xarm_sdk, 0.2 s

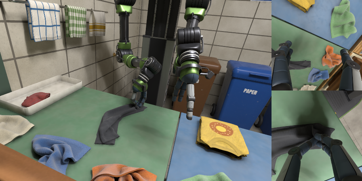R 376 34 825, 0 0 -100, -81 59 0, 0, tips 0 -7 146, 12 3 147, -12 4 148. L 614 270 1012, 13 5 -99, 93 34 14, 126, tips 0 75 145, 12 -74 147, -12 -74 147. Base. Camera 1111 264 1273, -86 -29 -43, -36 93 8
right.set_servo_cartesian([375.6, 33.5, 825.0, -180.0, 0.0, -125.9])
right.set_gripper_position(0)
right.move_thumb(0.0, -7.5, 145.8)
right.move_index(11.5, 2.9, 147.1)
right.move_middle(-11.5, 4.0, 147.5)
left.set_servo_cartesian([614.1, 270.5, 1011.8, 172.1, -0.2, 110.3])
left.set_gripper_position(850)
left.move_thumb(0.0, 75.2, 145.4)
left.move_index(11.5, -74.1, 146.5)
left.move_middle(-11.5, -74.1, 146.5)
base.move(0.0, 0.0, 0.0)

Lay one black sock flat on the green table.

right.set_servo_cartesian([370.3, 37.7, 826.5, -180.0, 0.0, -125.9])
right.set_gripper_position(73)
right.move_thumb(0.0, -18.5, 144.8)
right.move_index(11.5, 16.4, 146.1)
right.move_middle(-11.5, 17.6, 146.5)
left.set_servo_cartesian([614.1, 270.3, 1011.8, 172.1, -0.2, 110.3])
base.move(0.1, 0.0, 0.0)
